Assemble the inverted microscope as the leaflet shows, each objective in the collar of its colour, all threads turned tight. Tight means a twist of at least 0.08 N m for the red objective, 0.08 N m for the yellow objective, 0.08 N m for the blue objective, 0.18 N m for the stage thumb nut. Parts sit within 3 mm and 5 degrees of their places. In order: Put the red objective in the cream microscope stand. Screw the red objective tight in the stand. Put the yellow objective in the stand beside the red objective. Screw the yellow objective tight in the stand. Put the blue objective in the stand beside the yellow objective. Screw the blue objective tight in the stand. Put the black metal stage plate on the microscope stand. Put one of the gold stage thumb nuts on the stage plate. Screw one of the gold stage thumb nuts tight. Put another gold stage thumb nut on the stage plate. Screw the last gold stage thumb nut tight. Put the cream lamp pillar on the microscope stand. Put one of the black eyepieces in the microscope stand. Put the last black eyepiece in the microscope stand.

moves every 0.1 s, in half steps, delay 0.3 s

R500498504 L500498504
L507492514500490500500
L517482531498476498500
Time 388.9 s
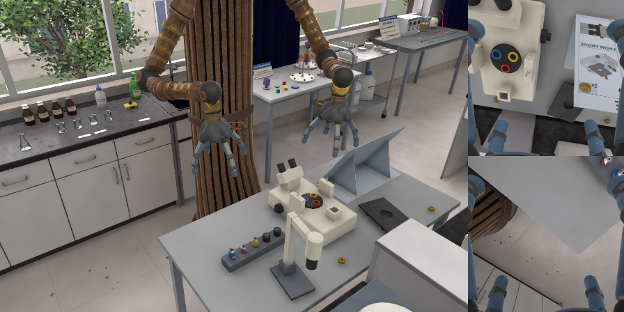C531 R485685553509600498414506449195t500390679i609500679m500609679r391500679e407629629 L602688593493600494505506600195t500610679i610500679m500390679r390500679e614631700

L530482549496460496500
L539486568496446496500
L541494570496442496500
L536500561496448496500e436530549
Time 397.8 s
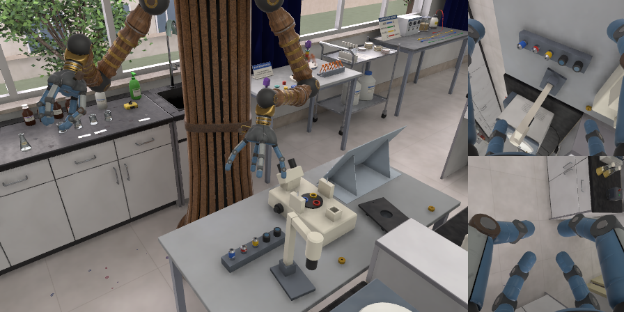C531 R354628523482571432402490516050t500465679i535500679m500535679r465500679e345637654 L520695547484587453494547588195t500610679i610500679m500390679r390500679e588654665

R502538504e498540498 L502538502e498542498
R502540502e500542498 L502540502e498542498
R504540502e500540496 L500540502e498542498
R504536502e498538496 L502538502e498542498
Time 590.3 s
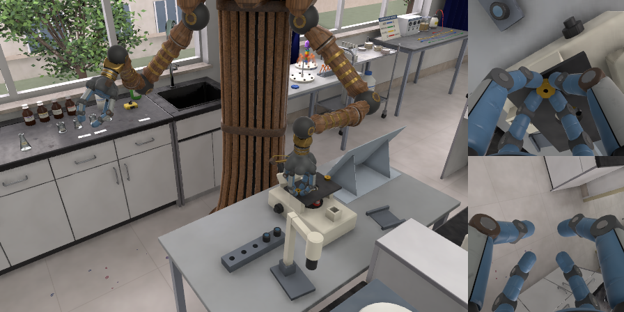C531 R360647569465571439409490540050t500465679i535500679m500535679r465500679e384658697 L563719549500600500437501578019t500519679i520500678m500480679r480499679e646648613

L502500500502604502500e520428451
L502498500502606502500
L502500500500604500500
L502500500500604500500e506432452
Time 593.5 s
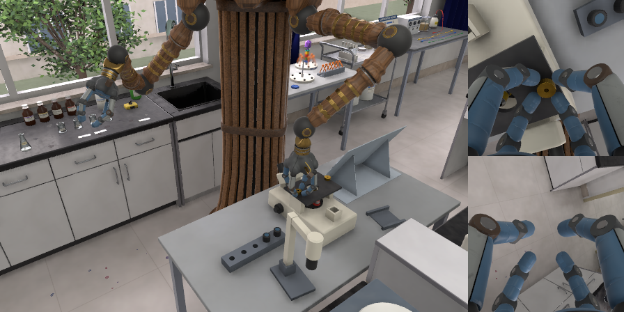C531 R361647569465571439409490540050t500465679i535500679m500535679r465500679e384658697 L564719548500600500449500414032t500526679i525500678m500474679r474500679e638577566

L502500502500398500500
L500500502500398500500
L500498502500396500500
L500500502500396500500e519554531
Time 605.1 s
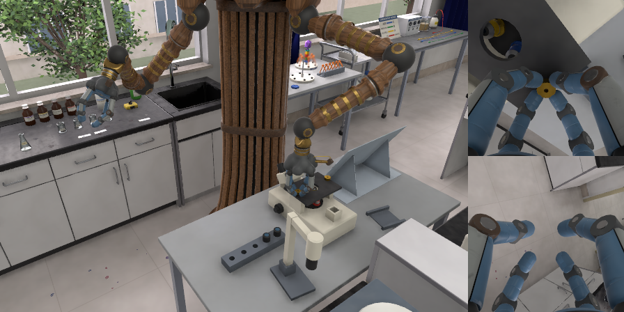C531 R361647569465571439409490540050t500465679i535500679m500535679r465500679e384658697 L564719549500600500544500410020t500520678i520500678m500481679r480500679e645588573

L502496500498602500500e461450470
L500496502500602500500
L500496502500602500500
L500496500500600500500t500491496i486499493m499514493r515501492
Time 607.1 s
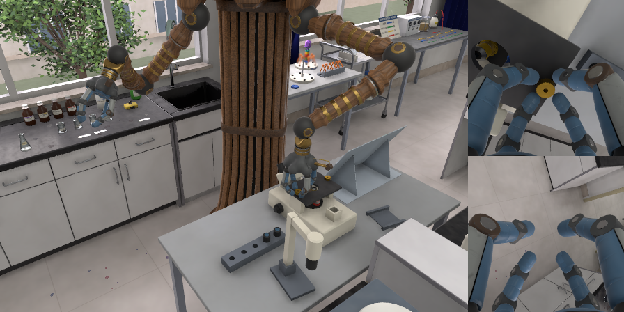C531 R361647569465571439409490540050t500465679i535500679m500535679r465500679e384658697 L564719548500600500539500408033t500526679i526500678m500474678r473500679e648594576

L500500502498398500500
L500500502498398500500
L500500502500398500500e503560534
L500500502500398500500
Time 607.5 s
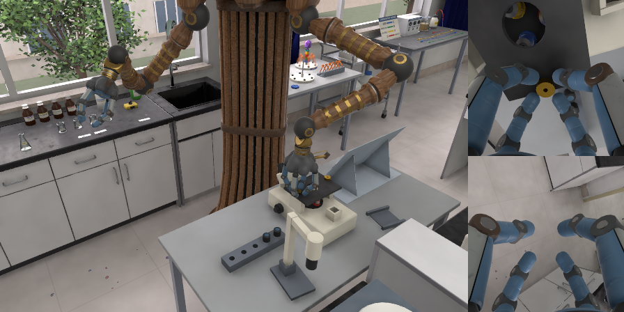C531 R361647569465571439409490540050t500465679i535500679m500535679r465500679e384658697 L564719548500600500595500470033t500526679i526500678m500474678r473500679e653609586

L500500502500398500500
L500500502500398500500
L502498502500398500500e488562540
L500498502498400500500
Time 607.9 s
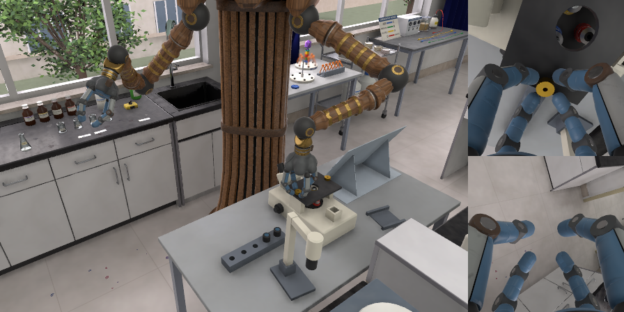C531 R361647569465571439409490540050t500465679i535500679m500535679r465500679e384658697 L564719548500600500589500546033t500526679i526500678m500474678r473500679e654623595

L500500502498408500500
L500500504500414500500e483546525
L500500502500414500500e483536519
L502500500500408498500
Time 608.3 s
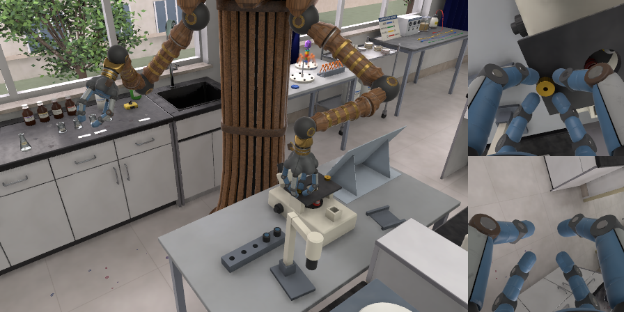C531 R361647569465571439409490540050t500465679i535500679m500535679r465500679e384658697 L564719548499600500532500595033t500526679i526500678m500474678r473500679e651637605

L502500502500400500500
L500500504500398500500e460568546
L500498502498408498500t500495500i496500500m500504500r505500500
L500498502498428498500
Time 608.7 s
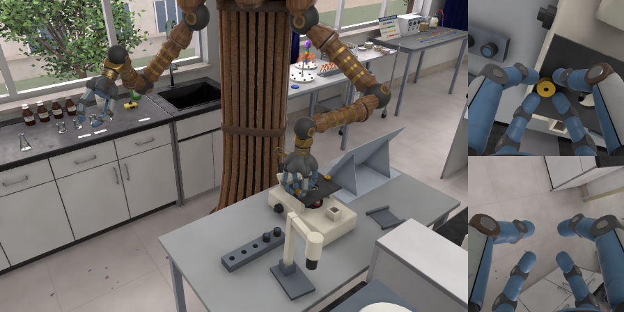C531 R361647569465571439409490540050t500465679i535500679m500535679r465500679e384658697 L564719548500600500473500596033t500526679i526500678m500474678r473500679e648645610

L500500502500454500500t500495500i496500500m500504500r505500500
L502500502500480500500t500499500i495500500m500504500r505500500
Lm500505500r501500500
Lt500498499i499500500m500501500r501500499
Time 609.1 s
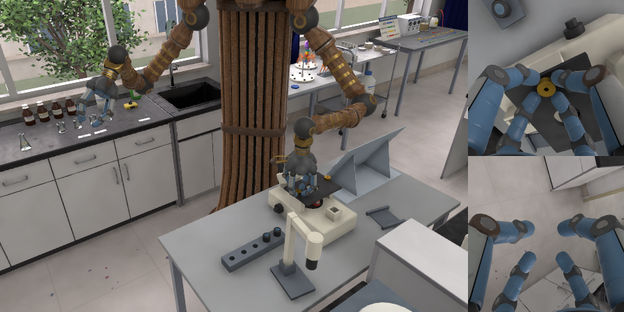C531 R360647569465571439409490540050t500465679i535500679m500535679r465500679e384658697 L563719549499600500416500555026t500522679i523500679m500477679r477500679e638660621

Lt500493497i493500496m500506497r508500496
L500500502500510500500t500488494i486500492m500513492r516500492
L500500502500530500500t500483491i478500487m500521487r522500487e517476479
L502498500498556500500i479501488
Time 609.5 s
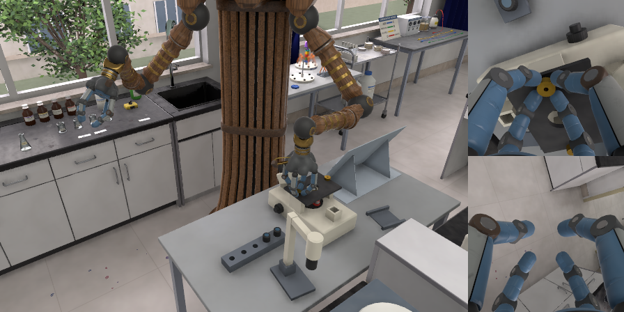C531 R360647569465571439409490540050t500465679i535500679m500535679r465500679e384658697 L564719548500600500414500551024t500522679i522500679m500478679r478500679e638660621

L502498500498580500500t500485492
L502498500500594500500e540434448
L502498500500600500500r520501489
L502496500500602500500
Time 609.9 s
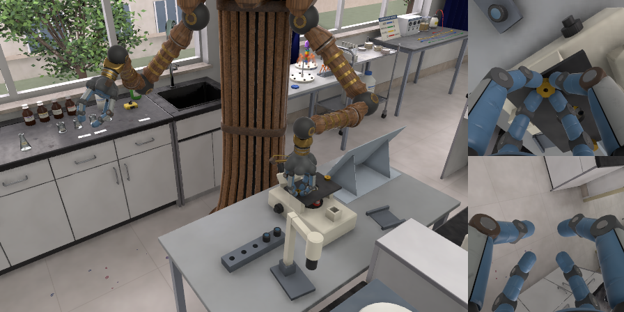C531 R360647569465571439409490540050t500465679i535500679m500535679r465500679e384658697 L564719549500600500433500574020t500520678i520500678m501480678r480499678e642655618

L500496500500602500500
L500498500500602500500e520428447
L500498500500602500500
L502496502500602500500i480499488m498519489r520502489
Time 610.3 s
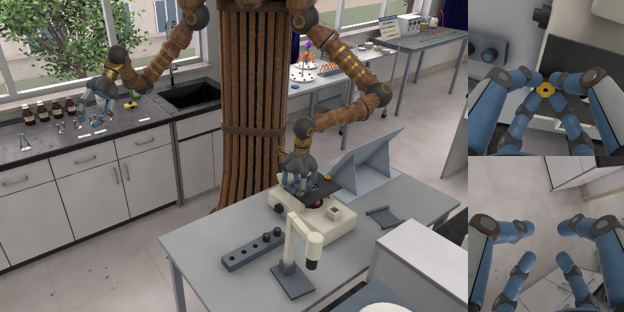C531 R361647569465571439409490540050t500465679i535500679m500535679r465500679e384658697 L564719549500600500511500599020t500520679i520500678m501480678r481499678e651638605

L500496502502600502500
L500498500502600500500e502432454
L500498502500600500500
L500496502500600500500
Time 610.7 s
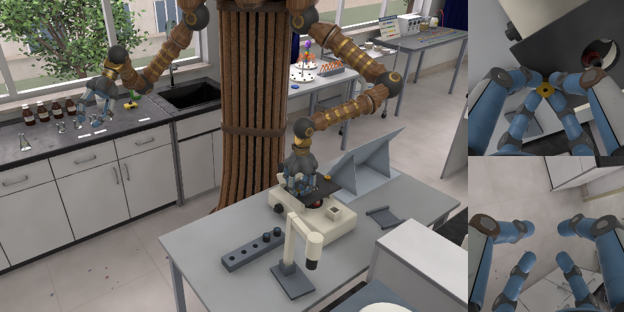C531 R361647569465571439409490540050t500465679i535500679m500535679r465500679e383658697 L564719549500600499571500571020t500519678i520500678m501480678r481499678e653626597

L500496502500600500500e492438460
L502498502500600500500
L502496502500600500500
L502496502500592500500
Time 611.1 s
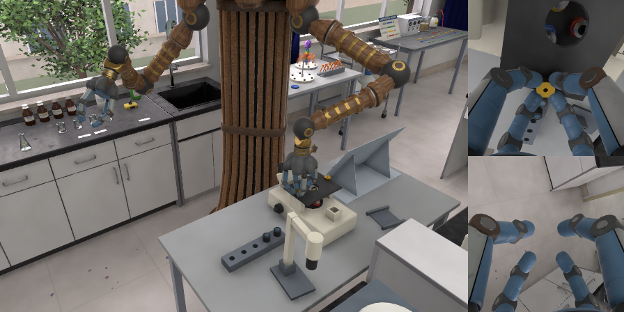C531 R361647569465571439409490540050t500465679i535500679m500535679r465500679e384658697 L564719548500600500600499492020t500519679i520500678m500480678r480500678e653609585

L500496502500574500500
L500496502502560500500e485464475
L500498502502556500500
L502498502500554500500i480504489m503520489r521497488
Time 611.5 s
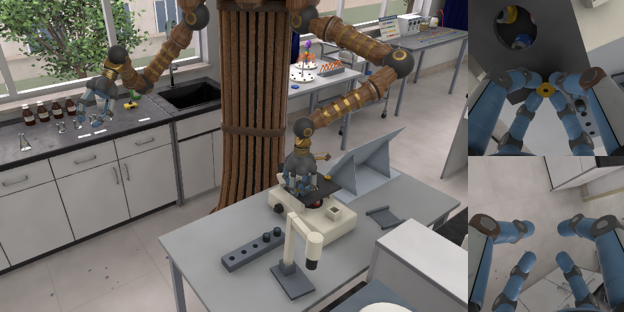C531 R360647569465571439409490540050t500465679i535500679m500535679r465500679e384658697 L564719548500600499573499432020t500520679i520498678m498479678r480502678e650598579

L502496502500554500500t500488493i482507490m505517490r518495490
L502496502500556500500i483508490r517493490e483468479
L500498502500556500500i483508491m507517491r517492490
L500496502500554500500t500488493i483509490m508518490r519491489
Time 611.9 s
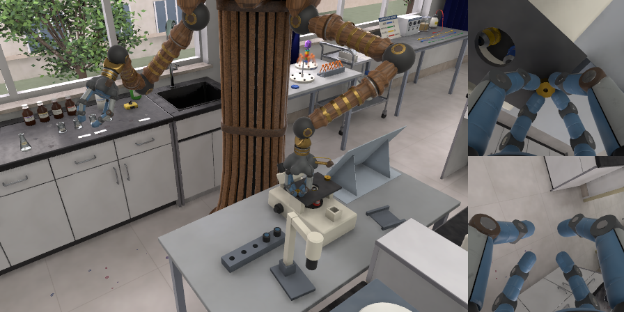C531 R360647569465571439409490540050t500465679i535500679m500535679r465500679e384658697 L564719548500600500539500408019t500519678i519496678m495480678r480505678e647592575

L502496502500554500500t500487493i481510489m509519489r519490489
L502496502500556500500m510519489
L502496504500556500500i481510489r519489489e492492494
L502496504500556500500i481511489m511519489e502504502
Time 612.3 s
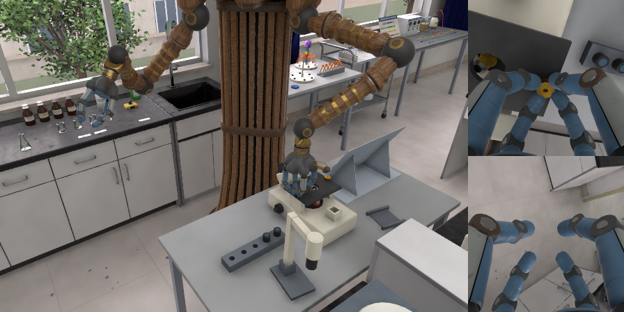C531 R361647569465571439409490540050t500465679i535500679m500535679r465500679e384658697 L564719548500600500499500400019t500519678i519496677m495480677r481504678e644586571

L502498504500556500500m512519489r519488489
L502498502500546500500i482512489r520487488
L502496502500524500500
Lt499486492i481513488m514519488r520485488
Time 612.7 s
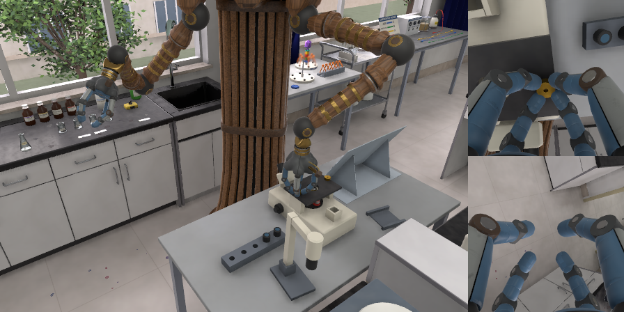C531 R360647569465571439409490540050t500465679i535500679m500535679r465500679e384658697 L564719548500600500463500407019t500519678i519497677m495480677r481505678e643585571

hold
L502498504t499486492i481514488r519484488
Lt500492496i489505494m505511494r512493494
L502496502t500499500i499500500m500501500r501501500
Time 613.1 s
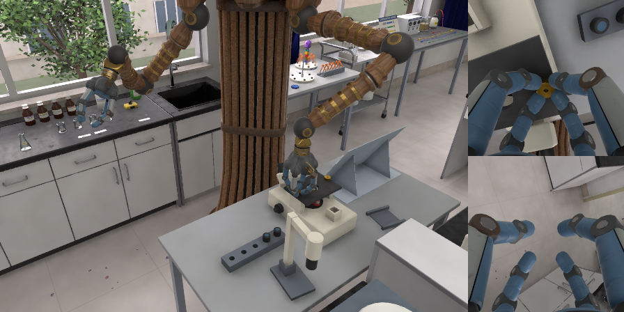C531 R360648569465571439409490540050t500465679i535500679m500535679r465500679e384658697 L564719548500600500450500413019t500519678i519497677m496480677r481504678e642583570

Lt500501500i501499500m499499500r500502500
Lt500501499i502500500m500499500r499501499
Lt500501499i502500499m501498499r499500499
Lt500502499i502500499m500497499r498500499
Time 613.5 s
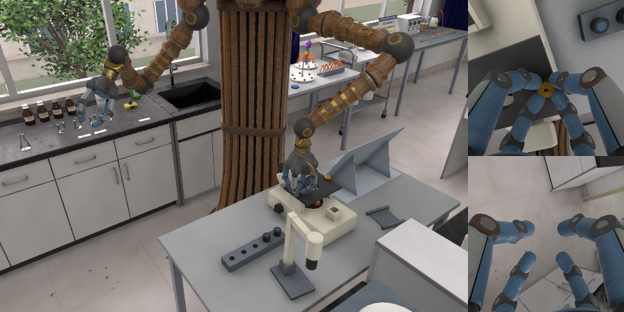C531 R361647569465571439409490540050t500465679i535500679m500535679r465500679e384658697 L564719548500600500450500413021t500520679i520497678m495479678r479504679e642583570

L500498502t500506500i505501501m502494501r495498500
Li505502501m503495501r495497500
Li504503501m504497501r496497500
Li503502501r498498501
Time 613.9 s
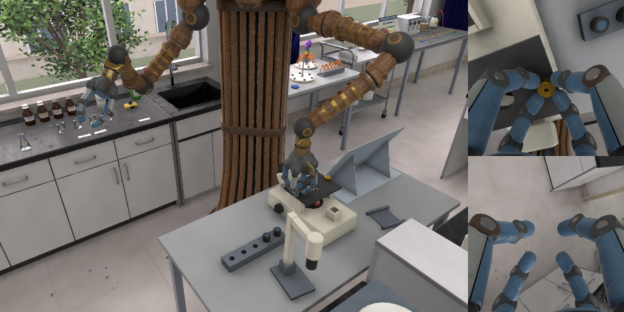C531 R361647569465571439409490540050t500465679i535500679m500535679r465500679e384658697 L564719548500600500449500414027t500523678i522497677m495477677r477504678e642582570

hold
L502496502
Lr500499500
L500494502
L500480502i500501500
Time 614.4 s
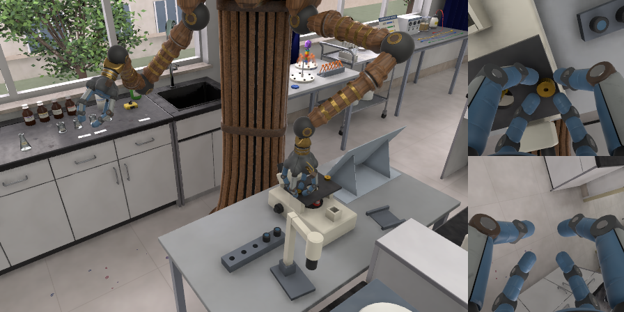C531 R361647569465571439409490540050t500465679i535500679m500535679r465500679e384658697 L564719548500600500449500414035t500528679i527499679m499473678r472501679e642582570

L500450502
L500434496494484504500t500505500i506500500m501494501r495500500
L501438478482452509500t500511500i511500500m501488501r489500500
L499452466473428515500t500513500i514500500m500486500r486500500
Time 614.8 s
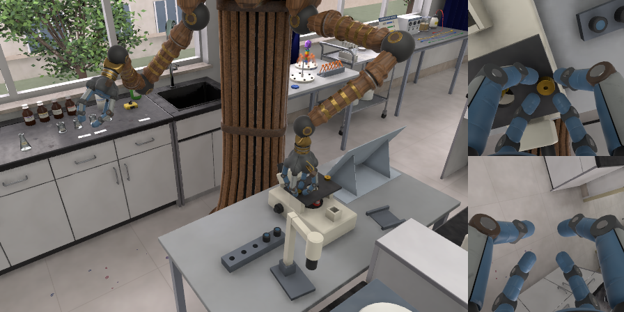C531 R361647569465571439409490540050t500465679i535500679m500535679r465500679e384658697 L564717548500600499449499414035t500528679i527500679m499473678r472500679e642581570

L498466460471418521500m500490500r490500500
L496476456471414529500
L494478452473412535500
L494478452474412541500
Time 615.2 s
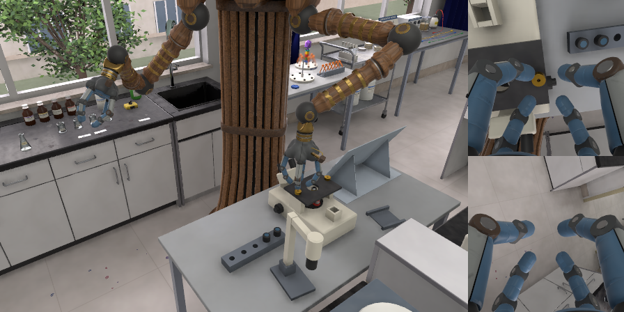C531 R360647569465571439409490540050t500465679i535500679m500535679r465500679e384658697 L563703542495599484486484402059t500540679i539500679m500461679r461500679e654581579

L494476452478414545500
L494476452484416547500
L494476450488418550500
L494476448492418554500
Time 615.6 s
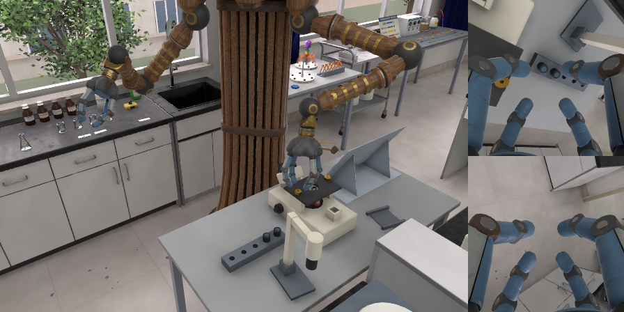C531 R361647569465571439409490540050t500465679i535500679m500535679r465500679e384658697 L561698532488592464545472415064t500542679i542500679m500458679r458500679e662598592

L494476448496418556500
L494476448500420558500
L492474446506418560500
L492474444514414561500
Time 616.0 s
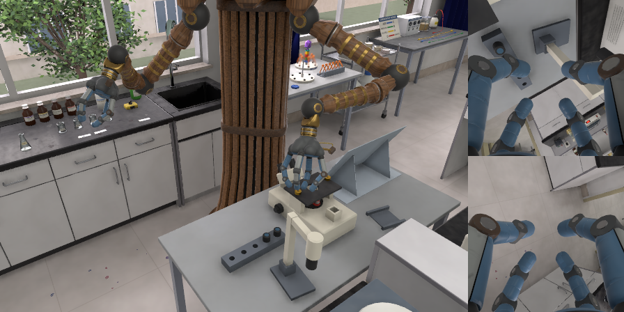C531 R361647569465571439409490540050t500465679i535500679m500535679r465500679e384658697 L560693521483584448592494462064t500542679i542500679m500458679r458500679e662626609

L490474440522414559500
L490474440528414555500
L492474442532414549500e406532438
L492474446534414545500e421506423
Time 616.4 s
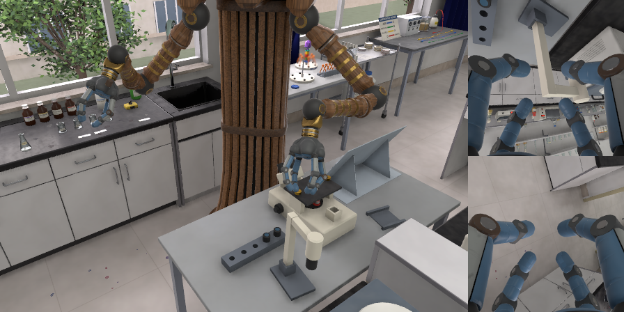C531 R361647569465571439409490540050t500465679i535500679m500535679r465500679e384658697 L558687508482579442590537523064t500542679i542500679m500458679r458500679e647651618

L492474446532414539500e429488415
L492474446533414535500e435478415
L492472446531412531500e437466413
L492474446533408527500e437456413
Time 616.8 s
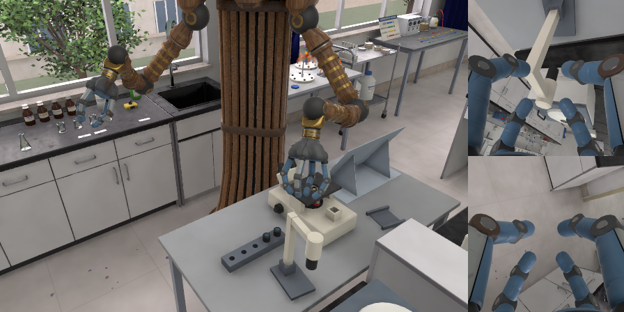C531 R360648569465571439409490540050t500465679i535500679m500535679r465500679e384658697 L557681495485586452538550578064t500542679i542500679m500458679r458500679e627659606

L492482444533408521500e434446411
L492488444535410515500e430436411
L492496450536414509500e427432417
L494504456532422501500
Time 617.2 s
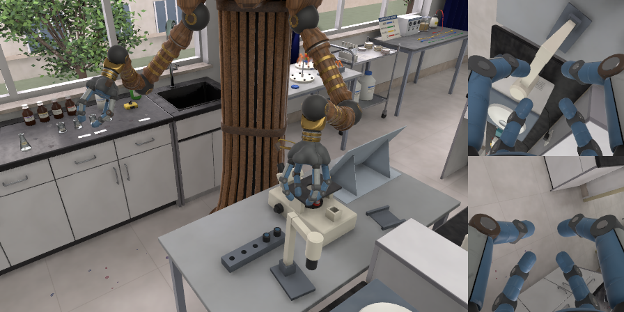C531 R360647569465571439409490540050t500465679i535500679m500535679r465500679e384658697 L555676483490594468468528590064t500542679i542500679m500458679r458500679e614652587

L495514464528434497500
L499530476518456497500
L502542488506476496500
L506530498500490498500
